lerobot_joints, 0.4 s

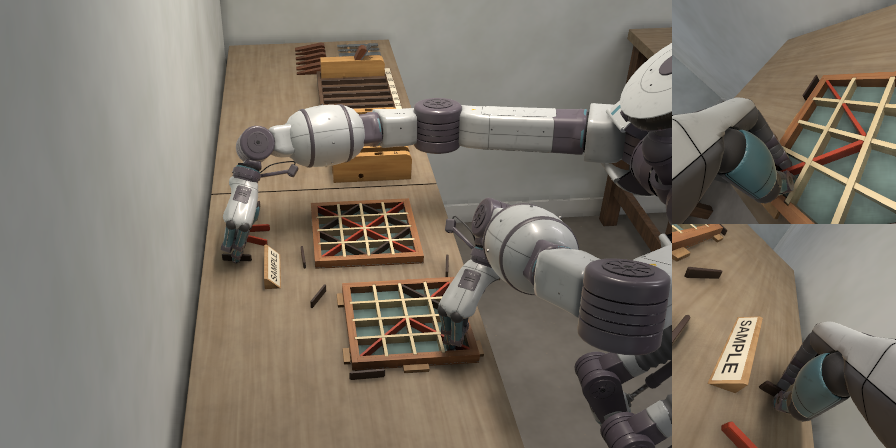R joints 122 22 -82 37 118 -64 -73, 1042 -156 23, 21 5 -98, 24 97 10, 0, tips 21 46 154, 25 70 155, 9 54 93. L joints 148 43 -115 133 71 -104 142, 601 188 26, 3 4 -100, -57 -82 -5, 0, tips 21 -41 153, 25 -65 155, 9 -55 83. Torso joints 301. Base. Camera 898 1373 1109, -5 -83 -55, -100 7 -2
{"right_j1.pos": 121.6, "right_j2.pos": 22.1, "right_j3.pos": -81.5, "right_j4.pos": 36.5, "right_j5.pos": 118.3, "right_j6.pos": -64.2, "right_j7.pos": -73.3, "right_grip.pos": 0, "right_thumb_x.pos": 21.5, "right_thumb_y.pos": 46.4, "right_thumb_z.pos": 153.6, "right_index_x.pos": 24.5, "right_index_y.pos": 70.5, "right_index_z.pos": 155.3, "right_middle_x.pos": 8.6, "right_middle_y.pos": 54.2, "right_middle_z.pos": 92.5, "left_j1.pos": 147.5, "left_j2.pos": 43.0, "left_j3.pos": -115.3, "left_j4.pos": 133.4, "left_j5.pos": 71.0, "left_j6.pos": -103.7, "left_j7.pos": 142.2, "left_grip.pos": 0, "left_thumb_x.pos": 21.3, "left_thumb_y.pos": -40.7, "left_thumb_z.pos": 153.5, "left_index_x.pos": 24.9, "left_index_y.pos": -65.3, "left_index_z.pos": 155.3, "left_middle_x.pos": 9.0, "left_middle_y.pos": -54.7, "left_middle_z.pos": 82.9, "t1.pos": 301.0, "forward.pos": 0.0, "left.pos": 0.0, "turn_left.pos": 0.0}

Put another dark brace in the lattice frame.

{"right_j1.pos": 121.5, "right_j2.pos": 22.1, "right_j3.pos": -81.4, "right_j4.pos": 36.4, "right_j5.pos": 118.3, "right_j6.pos": -64.3, "right_j7.pos": -73.4, "right_grip.pos": 0, "right_thumb_x.pos": 22.2, "right_thumb_y.pos": 51.5, "right_thumb_z.pos": 151.6, "right_index_x.pos": 25.5, "right_index_y.pos": 64.8, "right_index_z.pos": 153.4, "right_middle_x.pos": 8.6, "right_middle_y.pos": 54.2, "right_middle_z.pos": 88.5, "left_j1.pos": 147.8, "left_j2.pos": 43.0, "left_j3.pos": -115.0, "left_j4.pos": 133.4, "left_j5.pos": 71.4, "left_j6.pos": -104.0, "left_j7.pos": 142.0, "left_grip.pos": 12, "left_thumb_x.pos": 21.4, "left_thumb_y.pos": -30.8, "left_thumb_z.pos": 153.1, "left_index_x.pos": 23.0, "left_index_y.pos": -78.0, "left_index_z.pos": 155.2, "left_middle_x.pos": 9.0, "left_middle_y.pos": -54.2, "left_middle_z.pos": 89.7, "t1.pos": 300.9, "forward.pos": -0.1, "left.pos": 0.0, "turn_left.pos": 0.0}
